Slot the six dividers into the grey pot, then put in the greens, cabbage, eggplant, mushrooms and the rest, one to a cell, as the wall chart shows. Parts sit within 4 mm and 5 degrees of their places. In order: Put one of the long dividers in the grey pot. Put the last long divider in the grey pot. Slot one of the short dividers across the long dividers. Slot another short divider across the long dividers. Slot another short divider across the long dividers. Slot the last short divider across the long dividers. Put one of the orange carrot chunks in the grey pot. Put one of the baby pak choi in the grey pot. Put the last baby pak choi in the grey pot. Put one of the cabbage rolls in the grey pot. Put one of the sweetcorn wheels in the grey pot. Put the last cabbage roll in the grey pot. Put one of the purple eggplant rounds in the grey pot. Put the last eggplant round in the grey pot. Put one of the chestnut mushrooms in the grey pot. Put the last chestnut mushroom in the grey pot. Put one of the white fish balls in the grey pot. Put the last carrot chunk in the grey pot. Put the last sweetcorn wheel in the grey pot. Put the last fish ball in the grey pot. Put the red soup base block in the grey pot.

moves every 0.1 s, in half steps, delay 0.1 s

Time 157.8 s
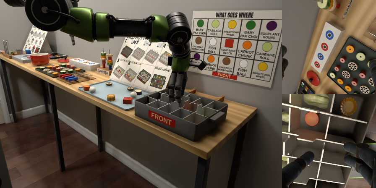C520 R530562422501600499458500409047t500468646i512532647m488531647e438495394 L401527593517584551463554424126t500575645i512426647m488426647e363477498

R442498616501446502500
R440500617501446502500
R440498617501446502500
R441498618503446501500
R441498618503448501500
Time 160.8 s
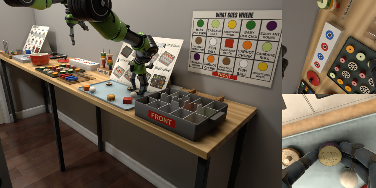C520 R495584495500600501559500419033t500475646i512524647m488524647e458489419 L401527593517584551463554424126t500575645i512426647m488426647e363477498

Rt500503499i500497499m500498499
Rt500506498i500495499m500496499
hold
R499494498t500506498i500495499m500495499
R499470498
R502442496
R515414486500504500500
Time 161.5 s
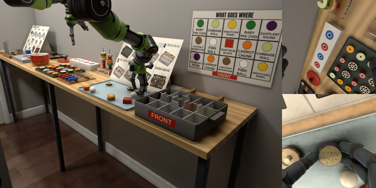C520 R495583495500600501559500419031t500476645i512524647m488524647e458489419 L401527593517584551463554424126t500575645i512426647m488426647e363477498

R532402468500510500500
R554406446500518500500
R572418430500526500500
R583444421500536500500
R586470419500542500500
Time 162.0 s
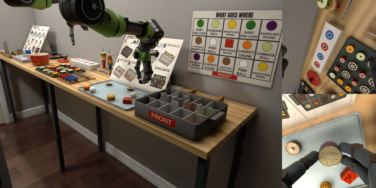C520 R502566489500600501553501415031t500476645i512524647m488524647e454492411 L401527593517584551463554424126t500575645i512426647m488426647e363477498

R586488419500548500500
R585496420497548499500
R586498419497550499500
R587498416499550498500
R590498414499550498500
